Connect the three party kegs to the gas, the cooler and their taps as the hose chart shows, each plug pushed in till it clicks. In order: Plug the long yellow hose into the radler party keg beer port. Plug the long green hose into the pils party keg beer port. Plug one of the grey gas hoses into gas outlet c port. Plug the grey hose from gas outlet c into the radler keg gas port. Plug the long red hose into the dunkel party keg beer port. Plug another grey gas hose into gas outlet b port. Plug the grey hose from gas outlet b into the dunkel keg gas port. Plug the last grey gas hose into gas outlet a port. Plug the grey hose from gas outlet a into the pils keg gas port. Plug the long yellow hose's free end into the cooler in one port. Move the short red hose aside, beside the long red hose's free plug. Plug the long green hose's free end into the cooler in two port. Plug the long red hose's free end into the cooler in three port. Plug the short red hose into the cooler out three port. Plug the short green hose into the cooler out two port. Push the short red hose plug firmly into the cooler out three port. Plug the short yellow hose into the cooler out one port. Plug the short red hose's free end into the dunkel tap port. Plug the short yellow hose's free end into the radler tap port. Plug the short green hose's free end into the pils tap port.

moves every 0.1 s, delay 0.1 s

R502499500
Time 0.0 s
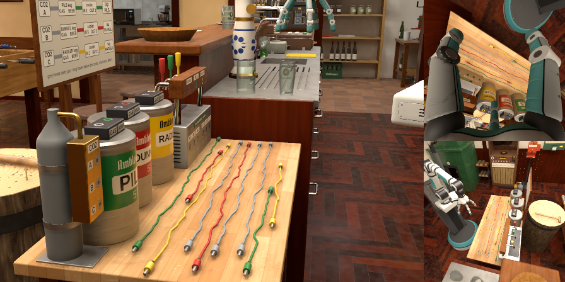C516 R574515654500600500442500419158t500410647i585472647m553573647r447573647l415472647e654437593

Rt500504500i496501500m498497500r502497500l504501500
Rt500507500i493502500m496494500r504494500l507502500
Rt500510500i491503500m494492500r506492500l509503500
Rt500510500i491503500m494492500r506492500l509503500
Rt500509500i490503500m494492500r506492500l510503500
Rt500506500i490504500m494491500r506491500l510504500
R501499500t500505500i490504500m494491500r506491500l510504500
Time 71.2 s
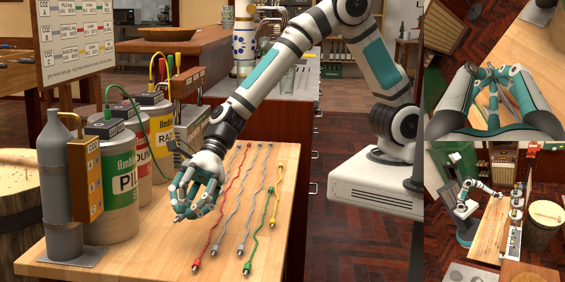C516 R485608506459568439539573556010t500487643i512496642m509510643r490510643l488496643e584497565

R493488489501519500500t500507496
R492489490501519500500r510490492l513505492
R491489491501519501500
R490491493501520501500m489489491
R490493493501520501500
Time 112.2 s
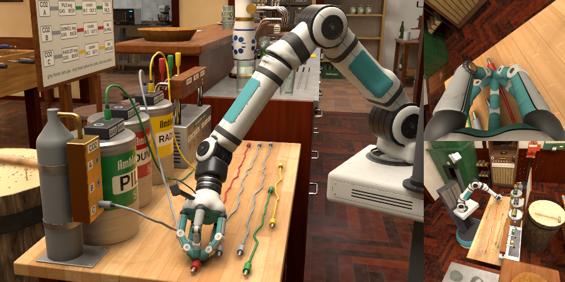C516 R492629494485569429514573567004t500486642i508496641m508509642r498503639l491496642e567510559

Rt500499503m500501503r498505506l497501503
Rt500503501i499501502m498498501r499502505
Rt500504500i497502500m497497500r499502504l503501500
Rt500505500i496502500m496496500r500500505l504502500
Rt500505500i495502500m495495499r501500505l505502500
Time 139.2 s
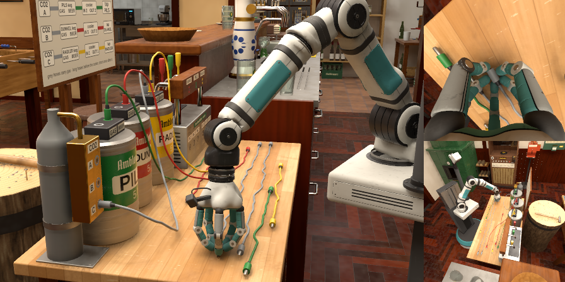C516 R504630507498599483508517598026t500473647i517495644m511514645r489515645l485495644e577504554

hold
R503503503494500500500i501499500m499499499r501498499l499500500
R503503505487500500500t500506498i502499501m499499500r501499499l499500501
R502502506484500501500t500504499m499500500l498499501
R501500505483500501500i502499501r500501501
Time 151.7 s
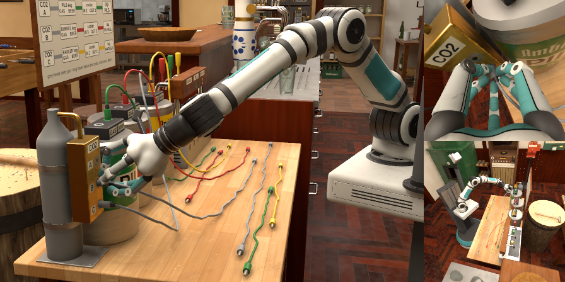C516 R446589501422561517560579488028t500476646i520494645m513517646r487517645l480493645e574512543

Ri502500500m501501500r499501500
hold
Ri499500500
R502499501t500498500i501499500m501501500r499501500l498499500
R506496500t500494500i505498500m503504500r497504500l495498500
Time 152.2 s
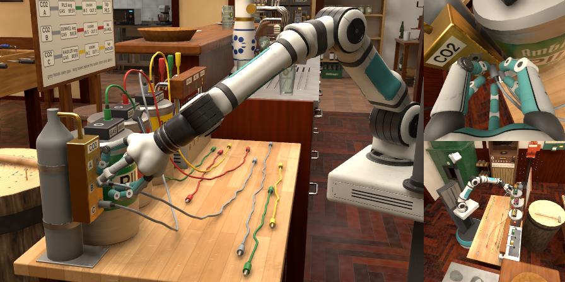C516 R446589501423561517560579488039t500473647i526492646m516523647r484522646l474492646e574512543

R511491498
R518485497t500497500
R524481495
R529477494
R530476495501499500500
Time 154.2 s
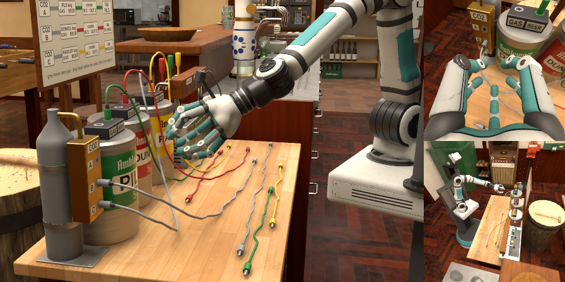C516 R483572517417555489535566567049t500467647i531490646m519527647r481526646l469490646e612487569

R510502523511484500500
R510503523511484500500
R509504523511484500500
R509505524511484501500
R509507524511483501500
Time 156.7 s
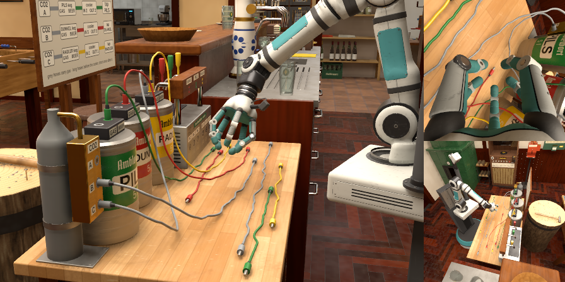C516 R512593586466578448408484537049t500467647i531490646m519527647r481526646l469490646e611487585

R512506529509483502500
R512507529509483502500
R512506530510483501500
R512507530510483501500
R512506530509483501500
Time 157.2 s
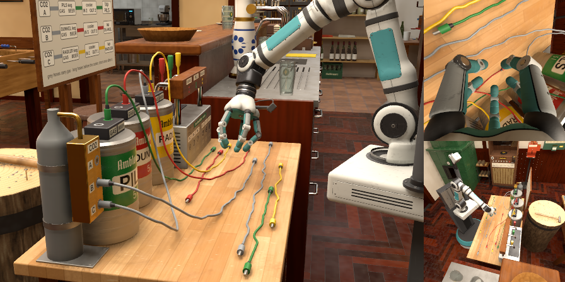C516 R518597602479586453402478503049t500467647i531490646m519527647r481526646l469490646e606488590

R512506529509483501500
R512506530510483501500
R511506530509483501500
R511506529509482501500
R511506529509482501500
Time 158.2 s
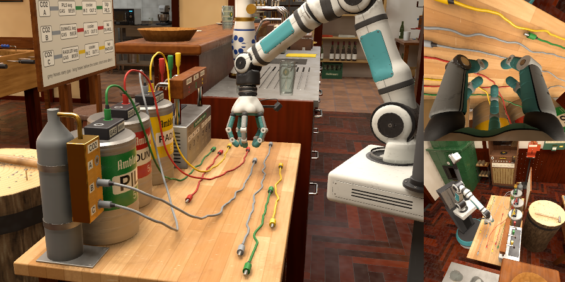C516 R530605635499597478425485436049t500467647i531490646m519527647r481526646l469490646e600491597

R503501505502496500500
hold
hold
hold
hold
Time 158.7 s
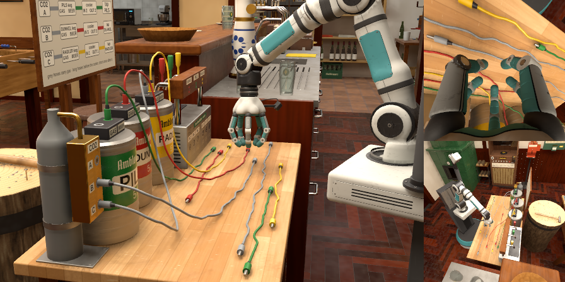C516 R531607639501598482431488429049t500467647i531490646m519527647r481526646l469490646e600492598

hold
hold
hold
R504503512503493500500
R508506524507485500500
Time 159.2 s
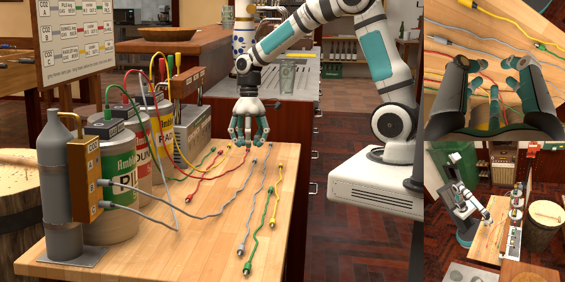C516 R531607639501598482431488429049t500467647i531490646m519527647r481526646l469490646e600492598

R509506529509482501500
R509506529509482501500
R509507528509483500500
R508507528509483500500
R508507525508484500500
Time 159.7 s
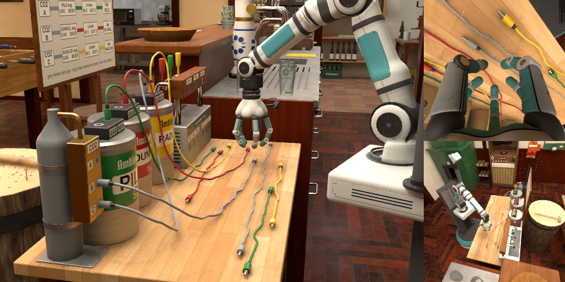C516 R535610654504600497456499410049t500467647i531490646m519527647r481526646l469490646e599493601

R507507522507485500500
R505507518506488501500
R504507514505491501500
R504510509503495500500
R503513504
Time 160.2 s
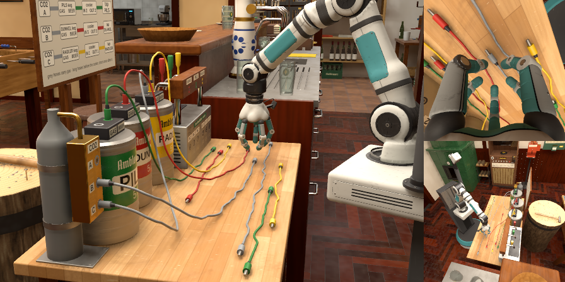C516 R538615666502600510480510403049t500467647i531490646m519527647r481526646l469490646e598494603

R501512501
R501508500
R501504500
R501501500
hold
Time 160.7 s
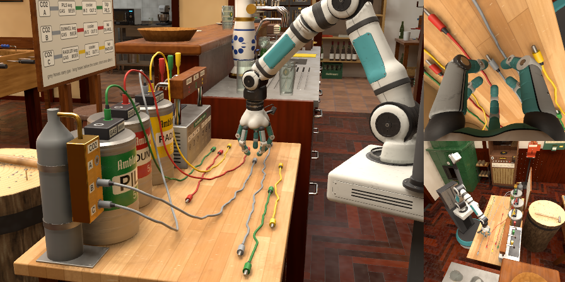C516 R538620667502599511481511402049t500467647i531490646m519527647r481526646l469490646e596495606

hold
R502509501
R503518501500501500500
R502519500
R501514500
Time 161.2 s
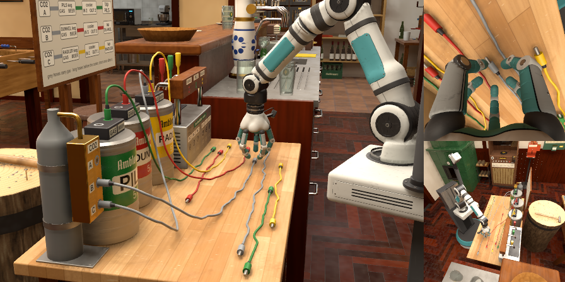C516 R539624667502599511481511403049t500467647i531490646m519527647r481526646l469490646e595497607

R501510500
R501507500
R501504500
R501502500i499501500m499498500r501499500l501501500
Ri495502500m497496500r503496500l504502500
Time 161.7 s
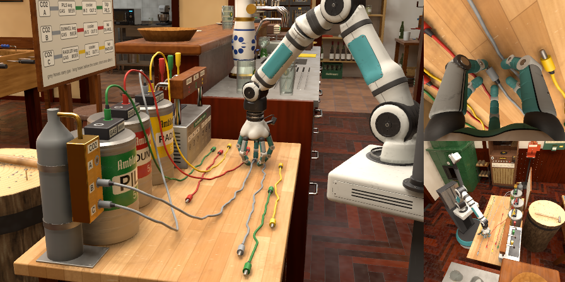C516 R539630667503599511480511403049t500467647i531490646m519527647r481526646l469490646e592498610

R501502500501500500500i492503500m495493500r505493500l507503500
Ri489503500m494492500r506492500l510503500
R500502499501500501500t500504499i496501499m498497499r502498499l503501499
R499503499501500501500t500507498i493502497m498496497r502497497l503501498
R499504500502500501500t500507499i493502497m498497498r501498498l502501498
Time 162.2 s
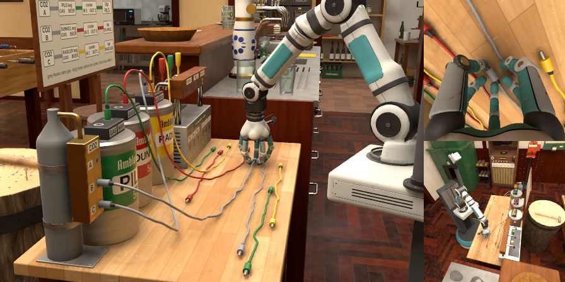C516 R539629667503599512480513403036t500468646i529491648m514519647r486519646l477493646e592498609

R500503500502500501500t500505499
R500502499502500501500
Rt500503499i494502498m499499499r501498499
hold
R500502500
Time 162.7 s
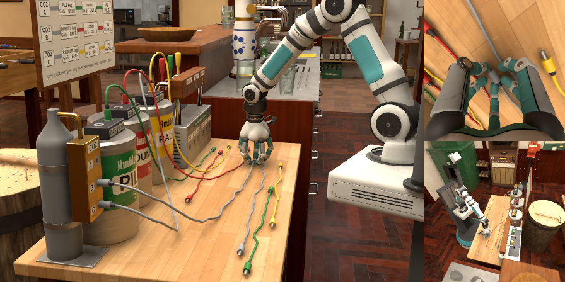C516 R539630667504599516480516403031t500473646i525491645m513517645r487518645l479493644e592498608

Rl501500500
hold
R501502499503500500500t500502499i499501500r500499500l500499500
R501502497510500498500t500501500i500500501m500501501r500500501l499499501
R500501496515500497500i501500501m501501501r500501501l498499501
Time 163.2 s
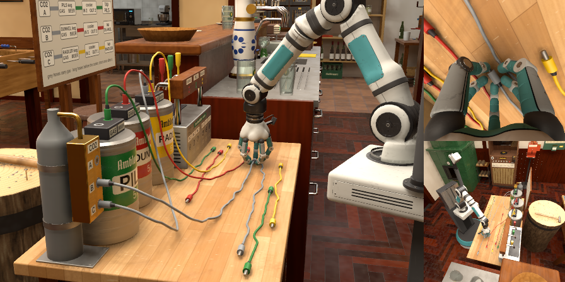C516 R539630667504598517480518404030t500474645i522492644m513517644r487518644l480493644e592498608

R500501496517500497500m501502501
R501501497517500497500
R501501497518500497500r499502502
R501501497518500496500i501500501r498503502
R501501497518500496500m501503502l499500501
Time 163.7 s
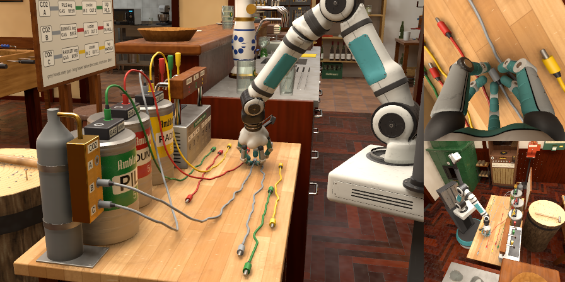C516 R539629666509588546482547413028t500474646i523492645m513516644r488516644l478492645e589497602

R501501498518500497500
R501502498518500497500l499500500
R500502499515500497500
hold
R502503502503500500500r498504502
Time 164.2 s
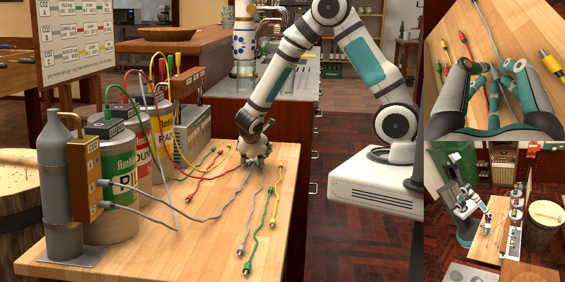C516 R538628665514570570486571431027t500474646i524492646m513515644r488515644l477492646e582500598

R502503502
hold
Rt500500501i501500501m502507503r497506503l498500501
Rm503508503r496507503
Rm503509503r496509503
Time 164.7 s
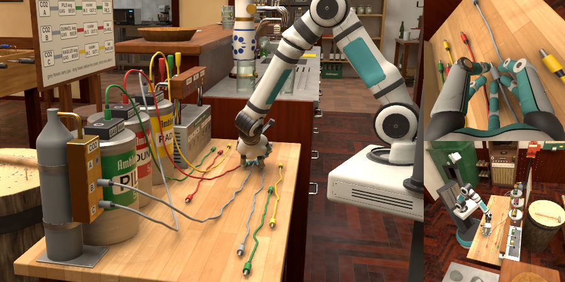C516 R538628665514569571486572432027t500474646i524492646m513515644r488515644l477492646e581500598

Rm503511504r495509504
Rt500501500i498500499m502507503r497507503l501500500
Rt500504500i495501499m499502502r500501502l504501500
Rt500505500i494502500m498500502r501499502
Rt500505500m498500501l504501500
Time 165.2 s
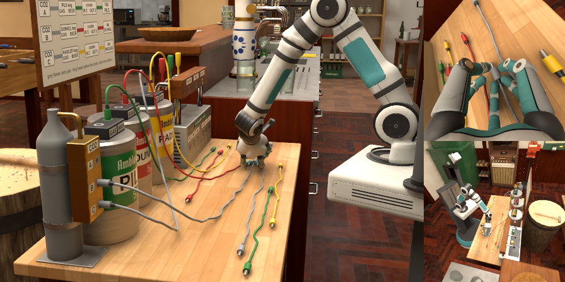C516 R538628665514569571486572432027t500476647i524492646m514516645r488516645l476493646e581500598

Rt500501500i499500500m499502501r500502501l501500500
Rt500500499i499500499m499502500r500502500l502500499
Rl501500499
hold
hold
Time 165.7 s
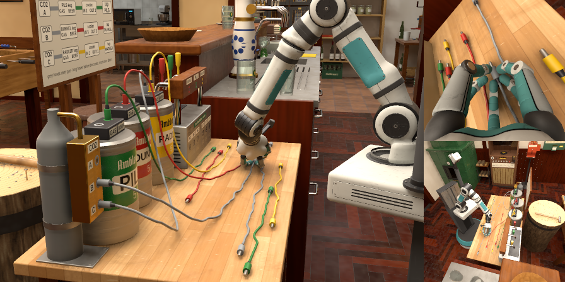C516 R538629665514569571486573433021t500479646i519494646m512513645r489513645l480493646e581500598

hold
hold
hold
Rt500501500m499503500
Rt500505499i494502497m495498498r504497498l506502498
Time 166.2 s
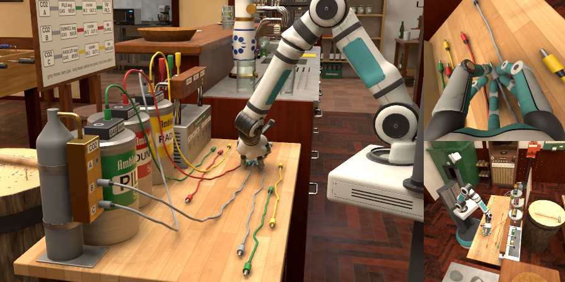C516 R538629665514569571486573433021t500479646i519494646m512513645r489513645l480493645e581500598

Rt500510496i487504493m491492494r508491494l513504494
Rt500513493i483506489m488488490r512487489l518506489
Rt500510494i486505491m488489491r512488490l514505491
Ri491504495r511490492l510504494
Rt500505497i491503495
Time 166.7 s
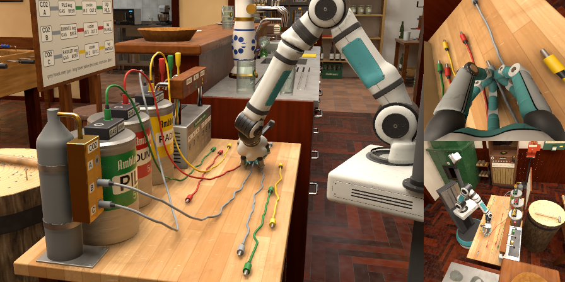C516 R538629665514568571486573433009t500489642i510497641m510508642r490508643l490496641e580501598

Rm489491492
Rt500506497r512490491
Ri491504494
Rt500506497
R501496500t500506497i490504494
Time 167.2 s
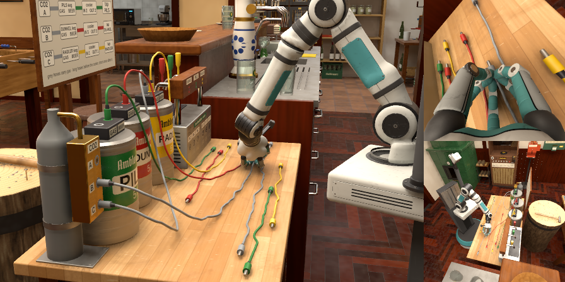C516 R538629665514568572486573433009t500489642i509496641m510508643r490508643l490496641e580501598

R501493500m488490491l510504494
R501487500
R501480500t500507496r512489491
R501476500i490504494
R502475501
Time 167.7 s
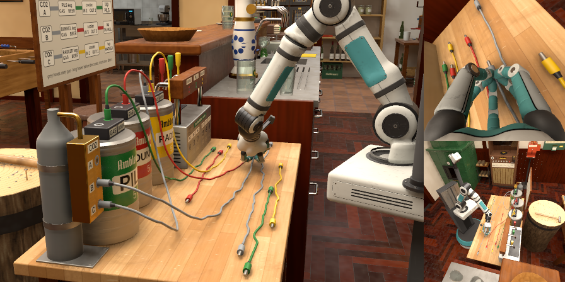C516 R538624665514568572486573433008t500489642i509496641m510508643r490508644l490496642e584498596

R501482501l511504493
R501492500
Rm488489491
Ri489504493
hold
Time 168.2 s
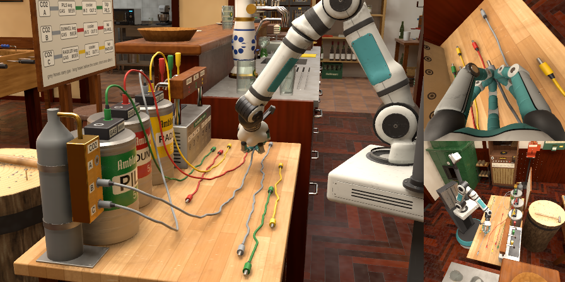C516 R538617665514568572486573433008t500489642i509496642m510508644r490508644l491496642e589495594

Rr513489490
hold
hold
hold
hold
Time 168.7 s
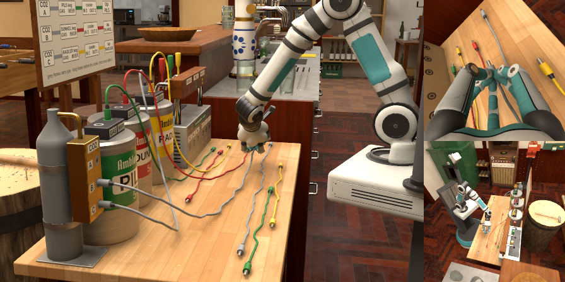C516 R538617665514568572486573433008t500489643i509496642m510508644r490508644l491496642e589495594

hold
hold
hold
R501501501
R501510501
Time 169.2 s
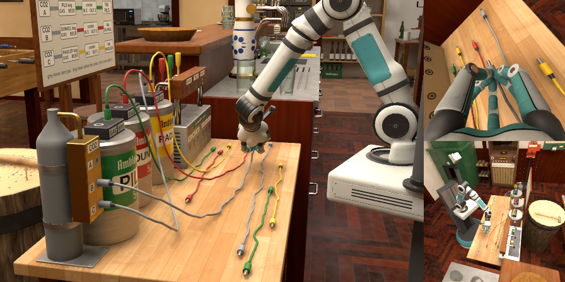C516 R538617665514568572486573433008t500489643i509496642m510508644r490508644l491496642e589495594

R501521500
R501526500
R501524500
R502514500
R502504500
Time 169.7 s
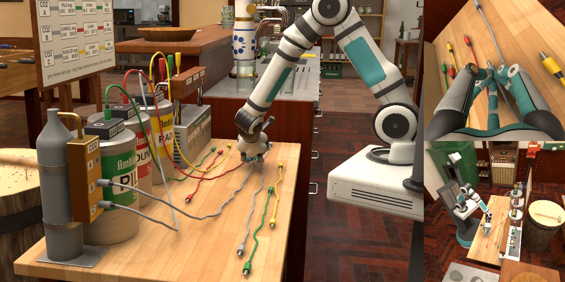C516 R538627665514568572486573433008t500489643i509496642m510508644r490508644l491496642e582500598

hold
hold
hold
Rt500506497i490504494m489490491r512490491l510504494
Rt500501499i497502498m493496495r507496495l503502498
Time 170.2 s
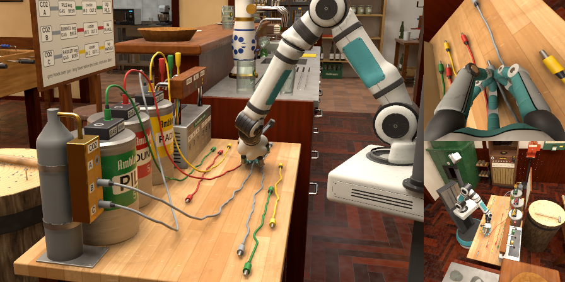C516 R538628665514568572486573433008t500489643i509496642m510508644r490508644l491496642e581500598

Rt500493503i507499503m500505501r500505501l493499503
Rt500490504i512497505m503510503r497509503l489497505
Rt500491503m503510502r497510502
Rm502509502r498508502
Rr498507501l497499501
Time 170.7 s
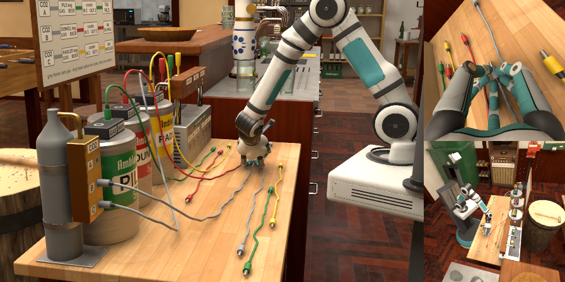C516 R538628665514568572486573433022t500480646i518494646m512514646r488514646l482494646e581500598

Rm502507502r499507501
Rr499507502l499500500
Rm501507502
R501501499m501507502
R501500499r498506502
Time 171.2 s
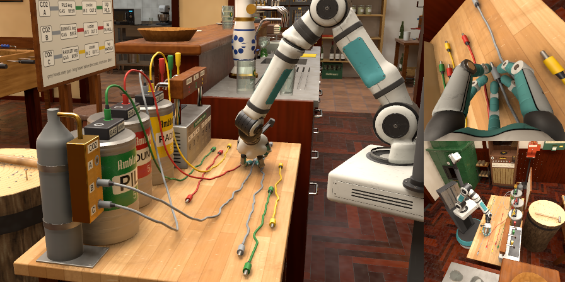C516 R538628665514568572486573433027t500478647i521493647m513517646r488517646l479493647e581500598

hold
R501499500m501506502r498506502
R501496500
R502492499m501505502r498505502
R502488499t500497500i503499500m503506502r497505502l497499500
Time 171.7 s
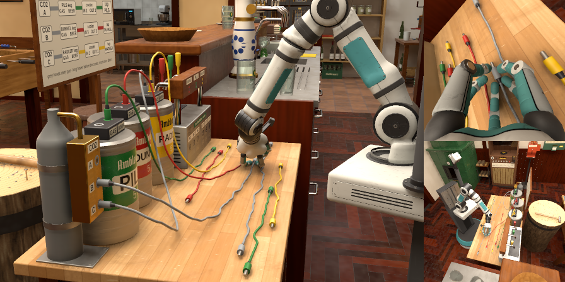C516 R538627665514568572486573433031t500478647i521493647m513520647r487520647l479493647e582500598

R501485500t500494500i507498500m504503500r497503500l494498500
R501486501t500491500i509497500m505503499r496503499l491497500
R501489501t500492500i508498500l492497500
R501492500m502501499
R501495500t500498500
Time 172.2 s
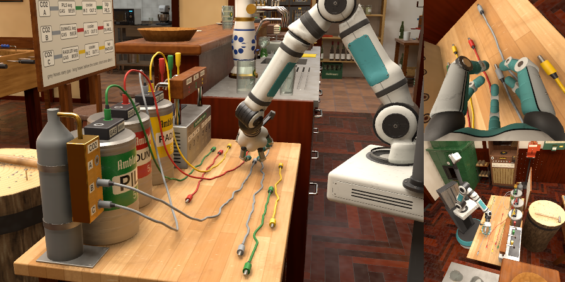C516 R538621665514568572486573433046t500469647i528491647m518526647r482526647l472491647e586497596

Rl499500500
hold
hold
R502494501494501501500
R503489503488501501500
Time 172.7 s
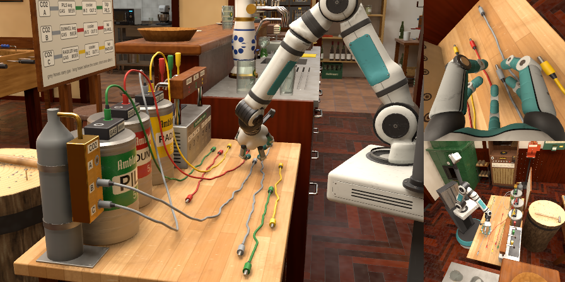C516 R538620665514568572486573433048t500467647i531490647m519526647r481526647l469490647e587496595

R502486504484500502500
R501487503483500503500
R500488503482501504500
R500491503481501504500
R500493502481500504500
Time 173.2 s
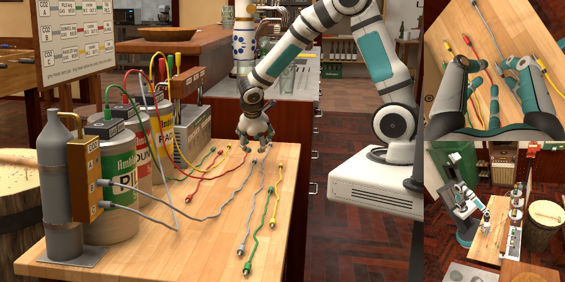C516 R539614666512586550483551416048t500467647i531490647m519526647r481526647l469490647e597492596

R501494502482499504500
R502496502484499504500
R502499502485500504500
R502504502487500503500
R502509502490500503500
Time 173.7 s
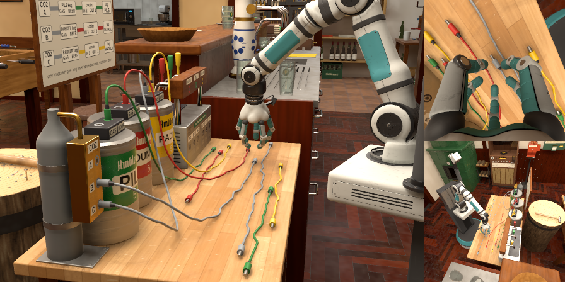C516 R538613666505598520480521404048t500467647i531490647m519526647r481526647l469490647e600492600

R502513502
R502514502
R501512501
R501508501
R501504500
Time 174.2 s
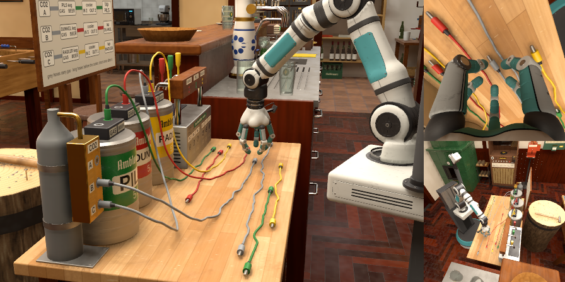C516 R539619667502599511480512403048t500467647i531490647m519526647r481526647l469490647e597495605

hold
R501500500
hold
hold
hold
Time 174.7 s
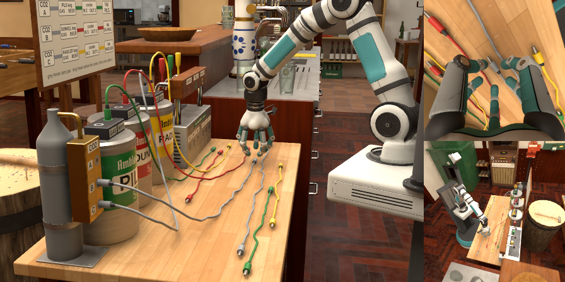C516 R539621667502599512480512403048t500467647i531490647m519526647r481526647l469490647e596495606

R501507499
R501516497499501500500
R501518498
R501515499500501500500
R501511500
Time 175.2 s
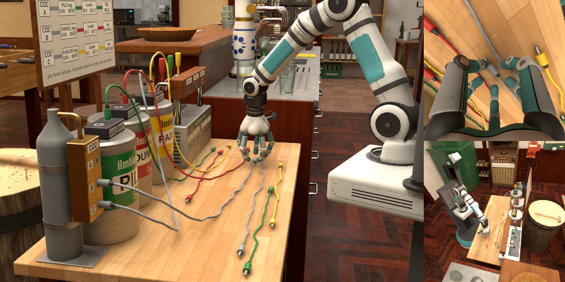C516 R539626666503599511479511403048t500467647i531490647m519526647r481526647l469490647e594497608

R501507500
R501504500
Rt500502500i498500500m499498500r501497500l502501500
Rt500505500i495501500m497495500r503495500l505502500
Rt500509500i492502500m495493500l508503500
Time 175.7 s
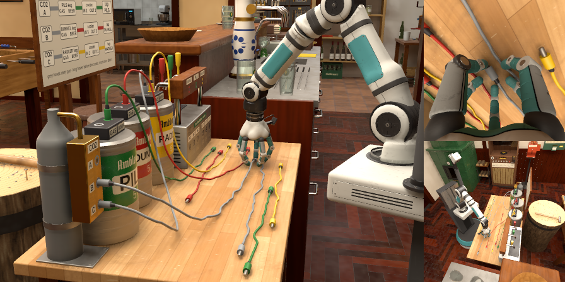C516 R539629667503599511479511403048t500467647i531490647m519526647r482526647l470490647e592498609

R501502499500500500500t500511500i495502500m496496500r504495500l505502500
R501503498501500500500t500506500i495502500m496495500r504495500l506502500
R501503498501500500500t500507499i495502500l505501500
Rt500506498i494502498m496495498r503495498l506502498
R501504498501500500500t500507497i492503497m496494497r504494497l507502497
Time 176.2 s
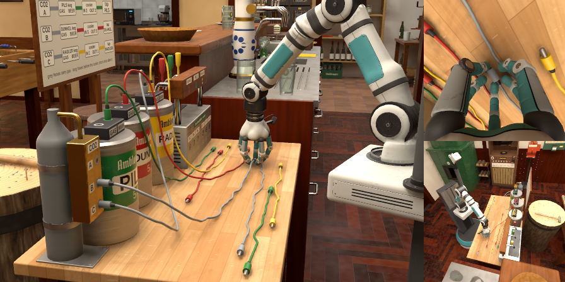C516 R539629667503599514478514403032t500474648i524492647m513519647r487519647l478493647e592498608

R501504499502500500500t500506498i492504497m496494497l506502497
hold
R501503499
hold
hold
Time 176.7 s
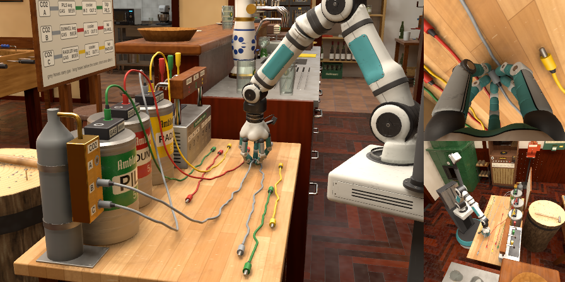C516 R539629667503599517478517404027t500477647i516495644m512516646r487517646l485495644e592498608

R501503498506500498500t500505498i501499500m497497498r503497498l499500500
R501502497513500496500t500504498i502499501m498497499r502497498l499499501
R501501496516500496500m498498499r502498499l498499501
R501500496517500497500t500502499i502499501m499499500r501500500l498499501
R501500496517500497500m499500500
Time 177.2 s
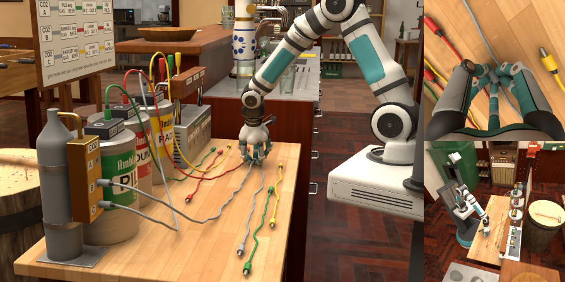C516 R539630666508595532480532408025t500477647i517495645m512515645r487515645l484495645e591497604

R501500497517500496500
R500501497518500496500i501500500m499501500r502501500
R500501497518500496500l499500501
R501501497518500496500r501501500
R501501498517500497500
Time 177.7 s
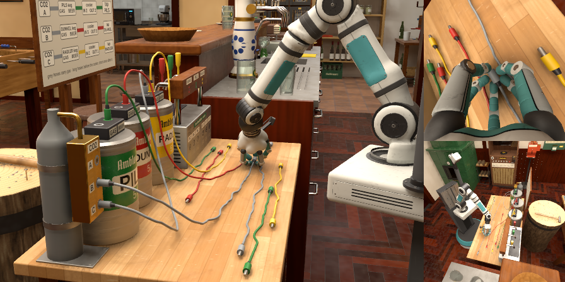C516 R538629665513579559483561423025t500477647i518494645m512514646r488515645l483494645e585498599

R501502499511500498500
R501502501i501500501
hold
hold
Rt500504499i495501498m496499499r504497499l505502498
